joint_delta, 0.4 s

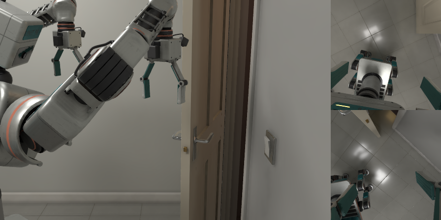R joints 39 122 15 102 -109 145 141, 403 -518 1118, 1 -1 -100, 1 -100 1, 122. L joints 157 3 -81 83 -93 130 -137, 416 -48 1131, 0 0 -100, 0 -100 0, 144. Torso joints 130. Camera -406 -1155 1354, 76 59 -26, 61 -79 0

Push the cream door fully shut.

R363515650562517365586442
